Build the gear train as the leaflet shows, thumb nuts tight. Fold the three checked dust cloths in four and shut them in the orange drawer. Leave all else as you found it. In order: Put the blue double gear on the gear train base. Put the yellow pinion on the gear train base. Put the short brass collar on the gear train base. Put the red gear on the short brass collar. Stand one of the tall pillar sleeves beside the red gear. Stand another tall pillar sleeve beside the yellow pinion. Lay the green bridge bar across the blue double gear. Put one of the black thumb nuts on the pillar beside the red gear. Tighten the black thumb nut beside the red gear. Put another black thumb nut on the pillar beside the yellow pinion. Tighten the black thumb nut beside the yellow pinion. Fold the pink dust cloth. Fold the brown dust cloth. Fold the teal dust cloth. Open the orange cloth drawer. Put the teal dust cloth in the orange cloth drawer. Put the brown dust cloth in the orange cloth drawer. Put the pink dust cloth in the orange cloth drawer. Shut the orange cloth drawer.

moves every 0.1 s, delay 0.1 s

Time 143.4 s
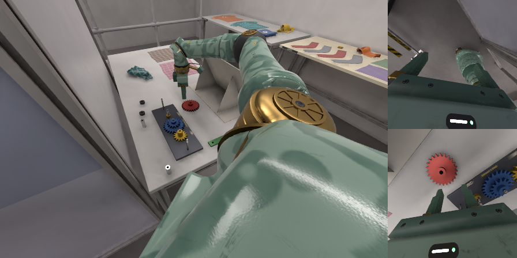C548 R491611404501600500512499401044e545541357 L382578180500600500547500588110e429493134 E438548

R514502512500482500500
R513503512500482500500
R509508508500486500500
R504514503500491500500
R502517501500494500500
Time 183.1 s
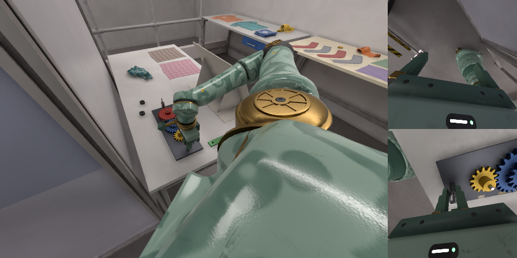C548 R497625332500600501454499589032e563545352 L382578180500600500547500588110e429493134 E438548

R500496500
R499484501
R499471500
R500464500
R500465500
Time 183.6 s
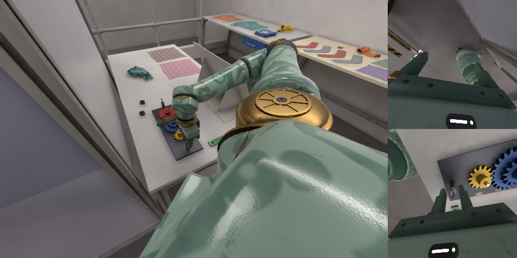C548 R497617332499600501454499589029e566543351 L382578180500600500547500588110e429493134 E438548

R500478500
R500492500
hold
hold
R504500501500492500520
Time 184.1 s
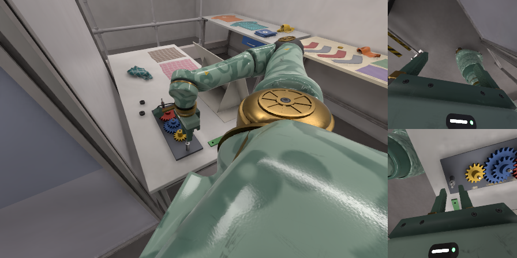C548 R497609333499600501454499589029e567543350 L382578180500600500547500588110e429493134 E438548

R508500503500485500500
R509500504500481499500
R509500504500481499500e510502495 Le500500500
R509500503500481500500
R509500503500481500500
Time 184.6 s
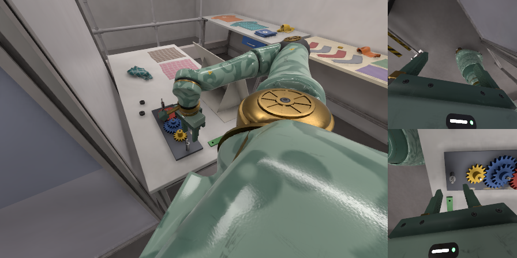C548 R501610334500600501431500572049e572543348 L382578180500600500547500588110e429493134 E438548

R510501503500481500500
R509501504500482500500
R509500504500482500500
R509500504500481500500
R509500504500481500500
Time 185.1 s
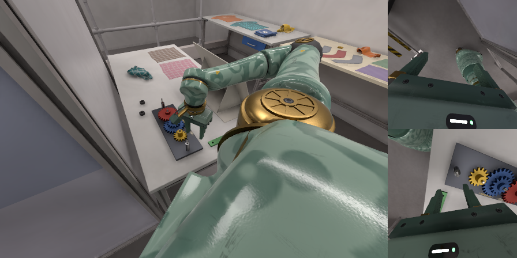C548 R505610336500600500411499545049e577542344 L382578180500600500547500588110e429493134 E438548

R509500504500481499500
R509500503500481499500
R509501503500482500500
R509501503500482500500e509501493
R509500504500481500500
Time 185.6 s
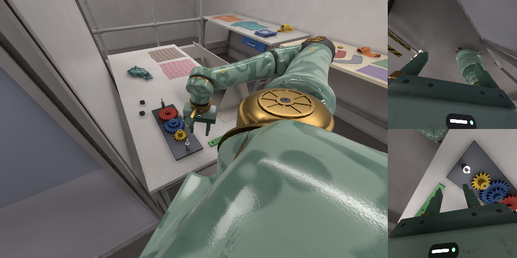C548 R510611338500600500401500512049e582541341 L382578180500600500547500588110e429493134 E438548

R509500504500481500500
R509501504500481500500
R509500504500481500500
R509500504500481500500
R509500504500482500500
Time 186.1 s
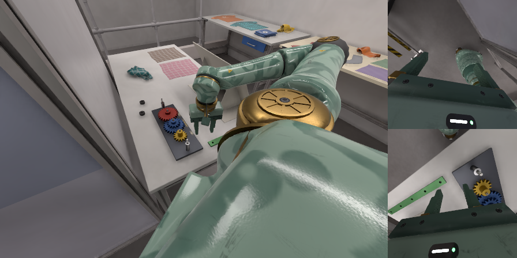C548 R515611340500600500403500477049e586539338 L382578180500600500547500588110e429493134 E438548

R509500503500482500500
R509500503500481499500
R509501504500481499500
R509501504500481500500e507498493
R509500504500482500500
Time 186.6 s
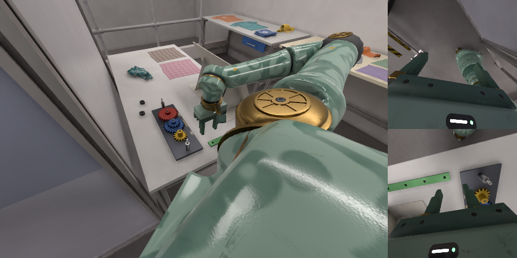C548 R519611342500600500416500445049e589536334 L382578180500600500547500588110e429493134 E438548

R509500504501481500500
R509500503500481500500
R509500503500481500500
R509500504500482500500
R509501504500482500500
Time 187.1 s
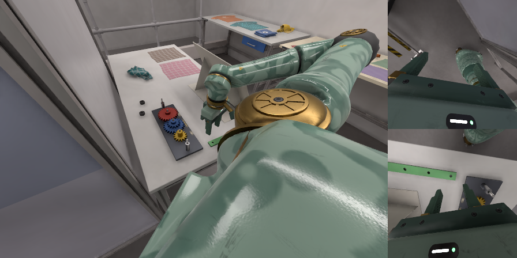C548 R524612344500600501440500420049e592533331 L382578180500600500547500588110e429493134 E438548

R509501504500481500500e506497493
R509500504500481500500
R510500504500481500500
R514502506500482499500
R519504508500482499500
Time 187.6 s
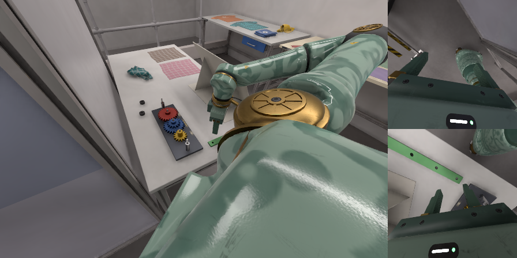C548 R529612347500600501470500404049e594530327 L382578180500600500547500588110e429493134 E438548

R520505509500482500500
R521506510500483500500
R521506510500483500500e507495489
R521505510500482500500
R521505510500482500500
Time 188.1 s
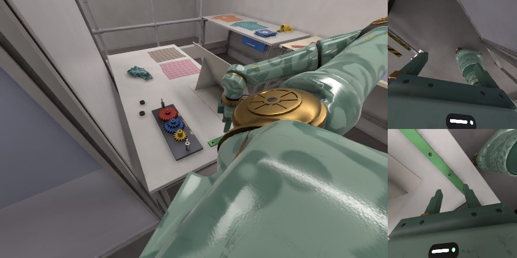C548 R539615352500600501502501400049e597526322 L382578180500600500547500588110e429493134 E438548

R521505509500482500500
R521505510500482500500
R521505510500482500500
R521506510500483499500e503498495
R521506509500484499500
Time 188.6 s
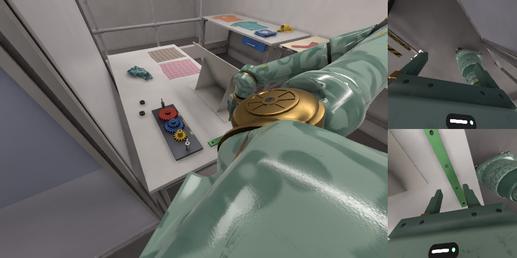C548 R550618357499600500535501406049e598523319 L382578180500600500547500588110e429493134 E438548

R517507507500489500500
R512507505
R506504503
hold
R500500500
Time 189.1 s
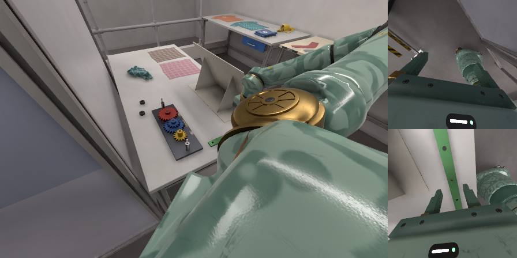C548 R556621360499600500546501411049e599524318 L382578180500600500547500588110e429493134 E438548

hold
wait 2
R504503501
R507506503
R506505503
hold
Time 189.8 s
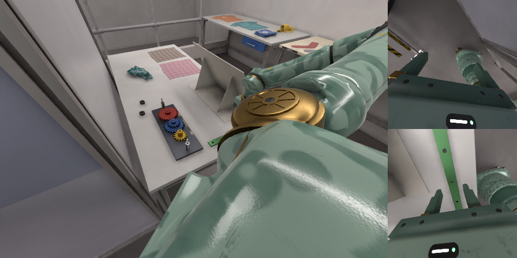C548 R558623361499600500546501411049e599524319 L382578180500600500547500588110e429493134 E438548

hold
hold
R500508500
R500516500500500499500
R500520500
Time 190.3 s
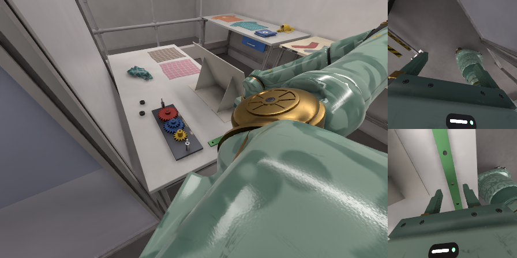C548 R558627361500600500546500411049e598526321 L382578180500600500547500588110e429493134 E438548

R500519500
R500514500
R501509500
R501508500e499506503
R500507500e500506502
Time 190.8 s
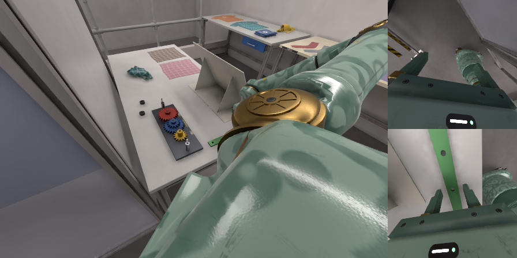C548 R558634361500600500546500411049e596529324 L382578180500600500547500588110e429493134 E438548

R500504499
R500501500
hold
hold
R500500500500499500465
R500500499
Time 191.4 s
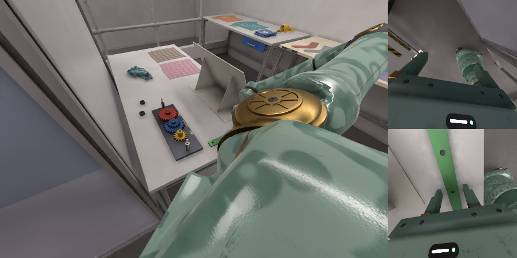C548 R558635361500600500546500411047e596530325 L382578180500600500547500588110e429493134 E438548

hold
hold
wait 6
R500495500
R500490499
R501486499
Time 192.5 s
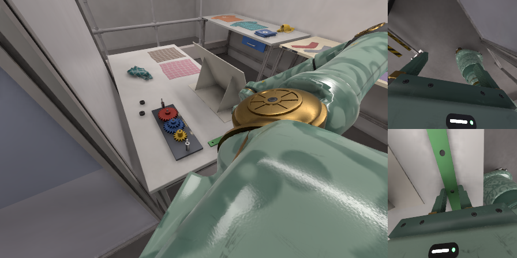C548 R558634361500600500547500412028e597529324 L382578180500600500547500588110e429493134 E438548

R500485498
R499477497
R498469496e506487485
R498465495e506486483
R497465494e505486483
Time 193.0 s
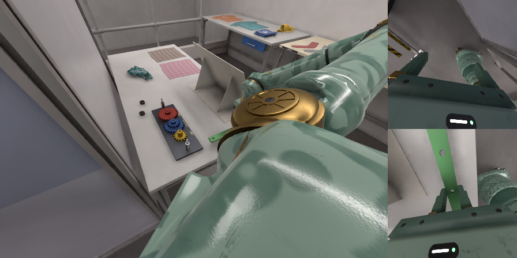C548 R557622359500600501547500412028e599523317 L382578180500600500547500588110e429493134 E438548

R497466494
R495468495499502500500
R486479498499508500500
R476492501500514500500
R471499503500517500500
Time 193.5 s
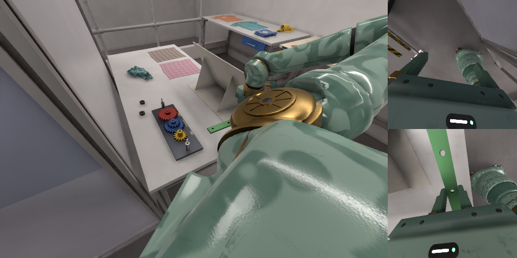C548 R553608357500600500540500408028e599518315 L382578180500600500547500588110e429493134 E438548

R470500504500518500500e493513520
R470499504501518501500
R470499503501517501500
R470499503500517501500
R470499503500517500500
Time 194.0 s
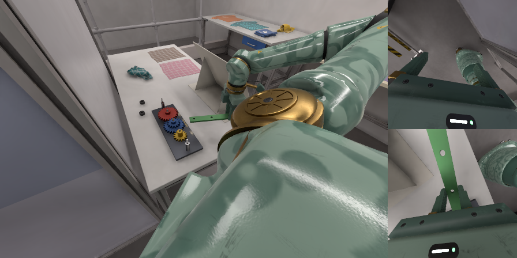C548 R538607359500600500508500400028e594524326 L382577180500600500547500588110e429493134 E438548

R470499503500518501500
R471499503501518501500
R471499503501517501500
R470499503500517500500
R470499503500517500500
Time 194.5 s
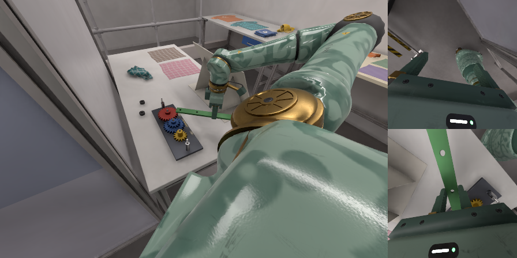C548 R522607361500600500476500403028e585530337 L382577180500600500547500588110e429493134 E438548

R470500503500517500500
R471500504501517501500
R471500503500518501500
R470500503500518500500
R470500503500517500500
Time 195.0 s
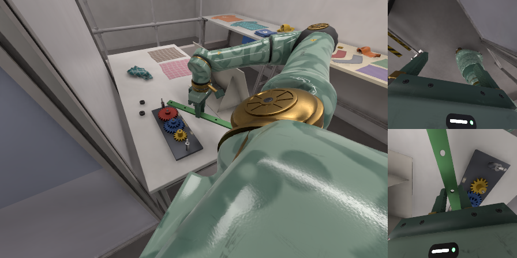C548 R507607362500600499445499416028e574537346 L382577180500600500547500588110e429493134 E438548

R470500504501517500500
R471500504501517501500
R471500503501517501500
R471500503500517500500
R470500503500517500500
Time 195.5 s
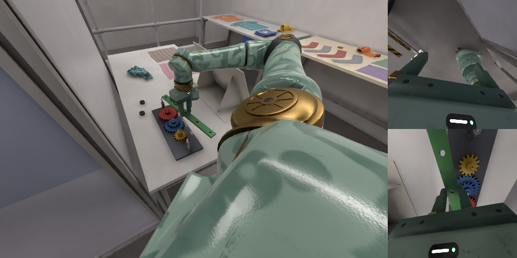C548 R491608364500600500422500438028e561544353 L382577180500600500547500588110e429493134 E438548

R472500503501516500500
R481501502501510500500
R491502501
R496503501e496500501
R496504500e497498501
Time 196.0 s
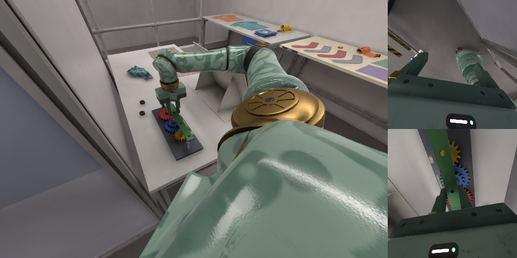C548 R481609365500600500412500453028e552548355 L382578180500600500547500588110e429493134 E438548

R496504500
R496504500
hold
hold
hold
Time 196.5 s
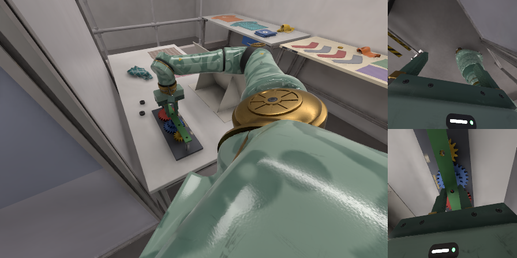C548 R479611366500600500412500453028e550548356 L382578180500600500547500588110e429493134 E438548

hold
R500501500
R500503500
hold
hold
hold
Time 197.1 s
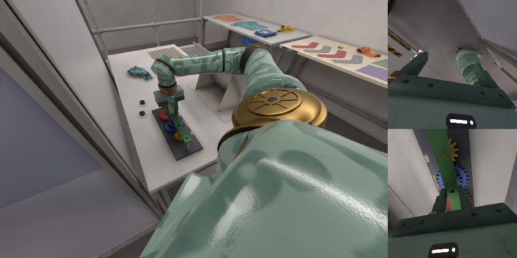C548 R479612366500600500412500453028e550548356 L382578180500600500547500588110e429493134 E438548

R501499499500499500500
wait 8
R500499500
R499501500
R499502500
R500502499
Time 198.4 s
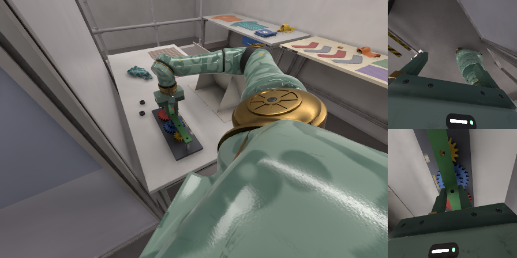C548 R479613366500600500412500452028e550548356 L382578180500600500547500588110e429493134 E438548

R501502499
R501502499
R501502500
R500502500
hold
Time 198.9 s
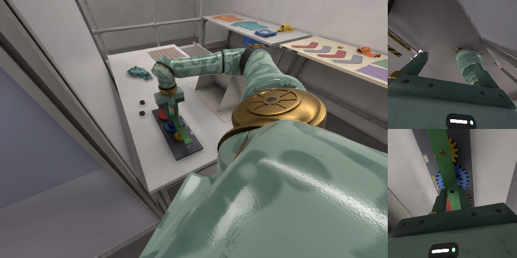C548 R479614366500600500412500452028e550549356 L382578180500600500547500588110e429493134 E438548

hold
hold
R501502499
R501505500
R500506500
R500505500
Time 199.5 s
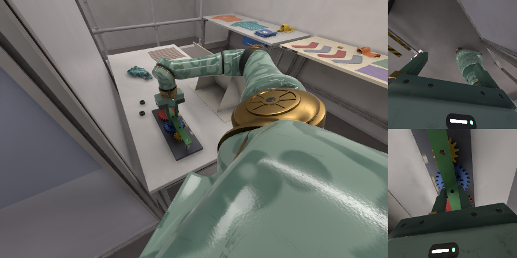C548 R479616366500600500412500452028e550549356 L382578180500600500547500588110e429493134 E438548

hold
hold
hold
R500501500
R500503500
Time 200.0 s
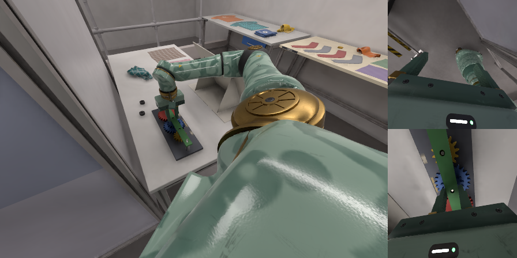C548 R479618366500600500412500452028e550550356 L382578180500600500547500588110e429493134 E438548

R500503499
hold
hold
hold
R501500500
R501501500
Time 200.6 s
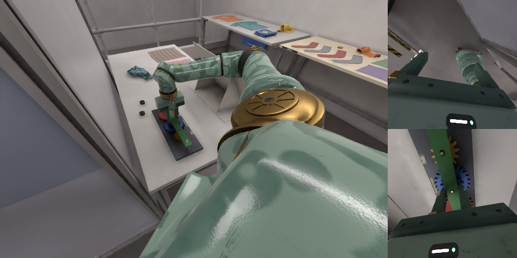C548 R479619366500600500412500452028e549550356 L382578180500600500547500588110e429493134 E438548

R501502500
R500502500501499501500
hold
hold
hold
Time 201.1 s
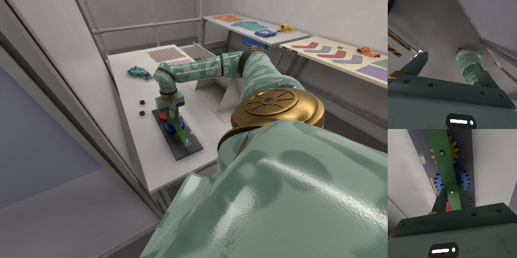C548 R479619366500600500412499452028e550550356 L382578180500600500547500588110e429493134 E438548

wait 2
R501501500500499500518
R501500500
R500499500
R500496500
R500486500
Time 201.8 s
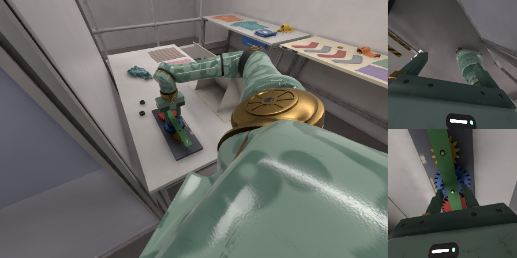C548 R479619366500600500412499452046e550550356 L382578180500600500547500588110e429493134 E438548

R500474500
R500468500
R500470500
R500481500
hold
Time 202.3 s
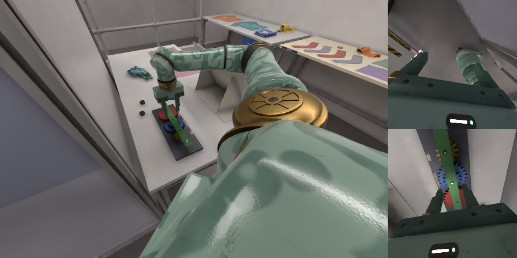C548 R479606366499600500412499452046e551547356 L382578180500600500547500588110e429493134 E438548

hold
hold
hold
R494499506500493500500
R488498513500486500500
R485498516500482499500
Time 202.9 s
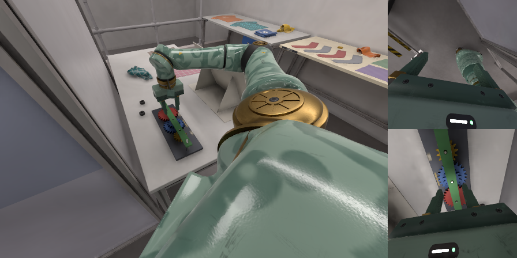C548 R477605368499600500416499446046e548548356 L382578180500600500547500588110e429493134 E438548

R486499516500482499500
R485498515501482500500
R486498515501482501500
R485498516500481500500
R486499516500482500500
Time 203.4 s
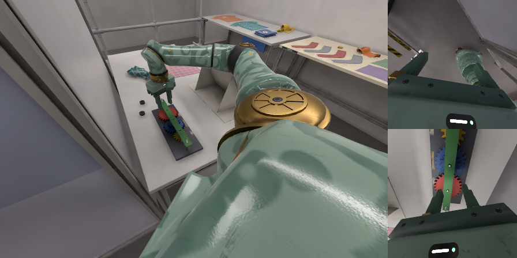C548 R469605376500600500438500422046e538549358 L382578180500600500547500588110e429493134 E438548

R485498516500482500500
R486498516501482500500
R485498515501482500500
R486498515501482500500
R485497516500482500500
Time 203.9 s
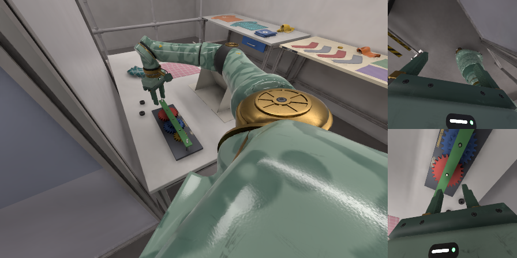C548 R461604384500600500467500406046e528548358 L382578180500600500547500588110e429493134 E438548

R487498515500483500500
R492499509501489500500
R498499503
R500499500
R500499500500500501500
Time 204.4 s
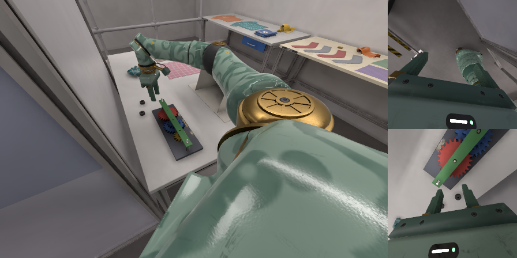C548 R457603389500600500486500401046e522548357 L382578180500600500547500588110e429493134 E438548

hold
hold
R501500500
R503500500
R505500500500501500500 B500500502
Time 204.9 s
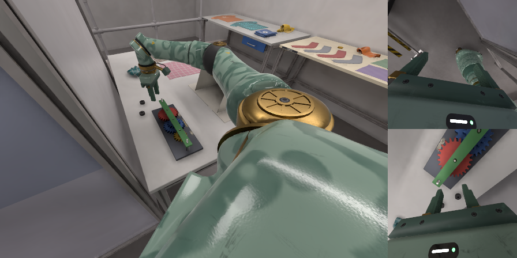C548 R457603389500600500487500401046e523548357 L382578180500600500547500588110e429493134 E438548

R507499501 B501499505
R510499502500502500500 B501498508
R513500502500502500500 B501498510
R515500502500503500500 B501498512
R518499502500503500500 B501497515
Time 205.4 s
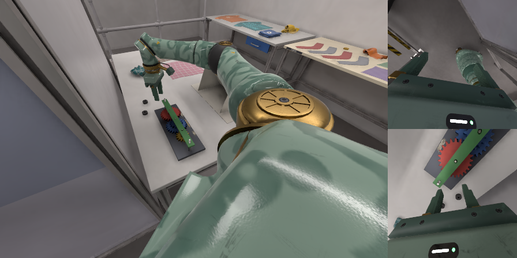C548 R462603390500600501483501401046e528548358 L382578180500600500547500588110e429493134 E438548

R520499502500503500500 B501497517
R522499503500504500500 B501497518
R524499503499504500500 B501496519
R526499502499504500500 B502496520
R528500502500504500500 B502496522
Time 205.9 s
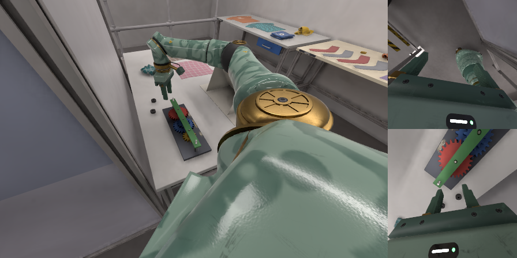C548 R474603392499600500477500403046e539547358 L382578180500600500547500588110e429493134 E438548

R528500502500505499500 B502496523
R529499501500505500500 B502496524
R530499500500505500500 B502495524
R531500500500505500500 B502495525
R530500500500505500500 B502495525
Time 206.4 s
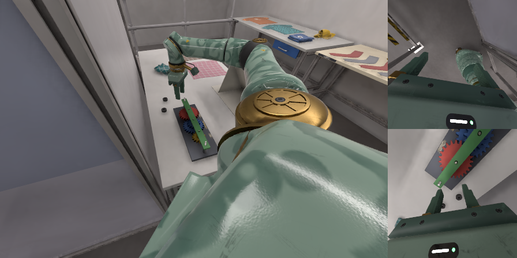C548 R489603392500600501468501405046e552545356 L382578180500600500547500588110e429493134 E438548

R530499499499505500500 B502496524
R530499498499505500500 B502496524
R529499498500505500500 B502496524
R528499497500505499500 B501495523
R527499497500505499500 B501495522
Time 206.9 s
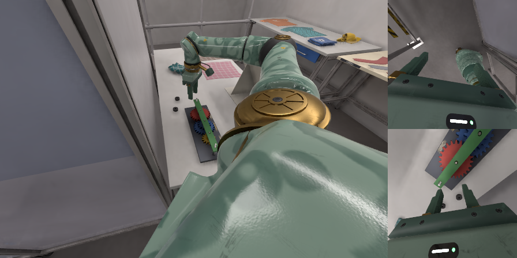C548 R505603391500600500459500409046e565542351 L382578180500600500547500588110e429493134 E438548

R525499497500504500500 B502496521
R523500497500504500500 B502497519
R521500497500504500500 B501497517
R520499497500503500500 B501497516
R518499497499503500500e513498492 B501497514
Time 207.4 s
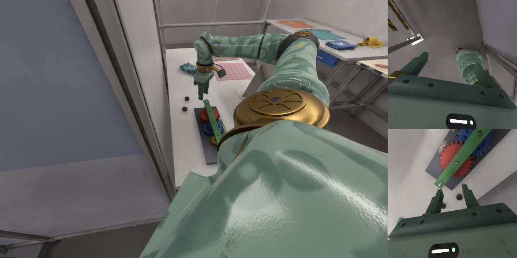C548 R516603390500600501453501412046e574538347 L382578180500600500547500588110e429493134 E438548

R514500497e511501493 B501498512
R511500498500502500500 B501498510
R509499498 B501498508
R507499498500501500500 B500499505
B500500503
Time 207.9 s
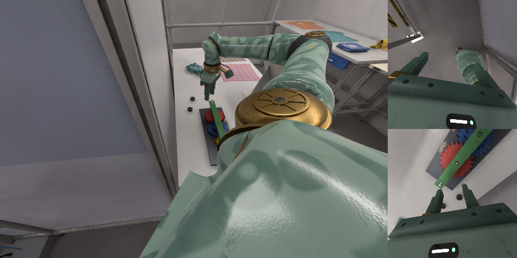C548 R522603389500600500450500413046e578538344 L382578180500600500547500588110e429493134 E438548

hold
hold
hold
hold
hold
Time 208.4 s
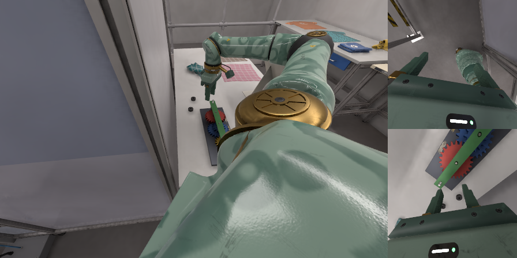C548 R522603389500600500450500413046e578538344 L382578180500600500547500588110e429493134 E438548

hold
R495497507500493500500
R490494515500485500500
R487493519500482500500
R487494520500482500500
R487493519500482500500
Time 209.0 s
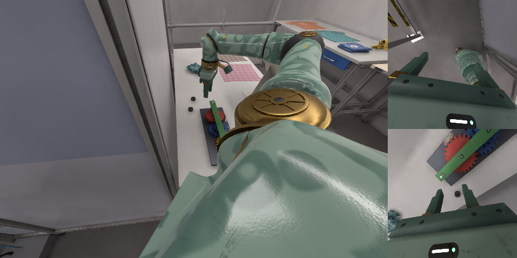C548 R518601395500600500469500405046e572539348 L382578180500600500547500588110e429493134 E438548

R488493519500482499500
R488493519500482499500
R488493519500482500500
R487493519500482500500
R487493519500482500500
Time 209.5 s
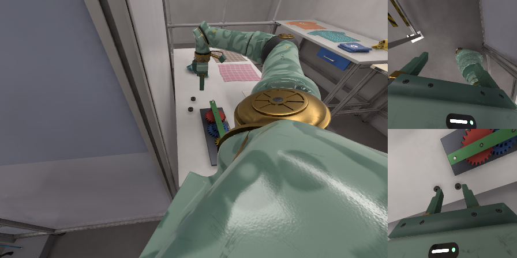C548 R511598405500600499501499400046e560542353 L382578180500600500547500588110e429493134 E438548

R487493519500481500500
R489493518501483500500
R493495511501489500500
R498498504
hold
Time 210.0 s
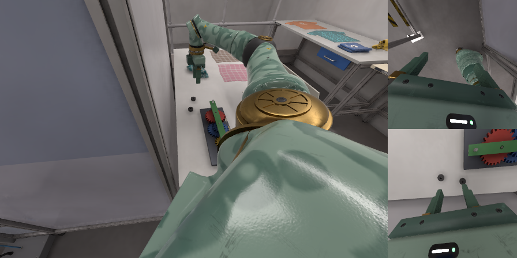C548 R506595413500600500528500404046e551544356 L382578180500600500547500588110e429493134 E438548

hold
R500500500
R500505500e499504501 L500505500e499505500
R500512500500500499500e499512501 L500512500e498512500
R500520500e500520501 L500520500e497519500
